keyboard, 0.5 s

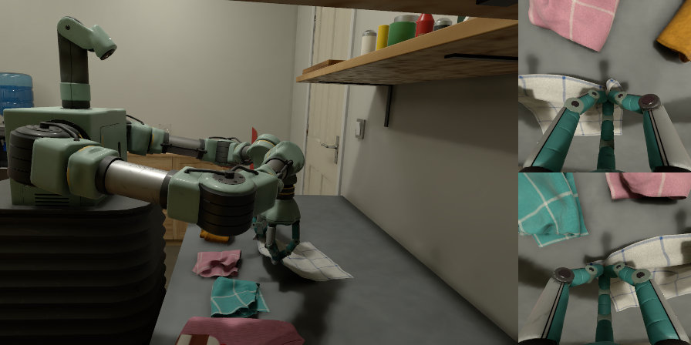R 63 371 816, 0 100 0, 53 1 85, 0, tips 0 -10 144, 6 3 142, -5 2 143. L 25 371 969, 0 100 0, -75 0 66, 3, tips 0 14 144, 5 0 146, -9 1 146. Base. Camera 443, 1 20 98, 100 -4 0

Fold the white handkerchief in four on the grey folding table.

R> a15 r57 s1 e2 L> a3 r57 w7 e4 z7
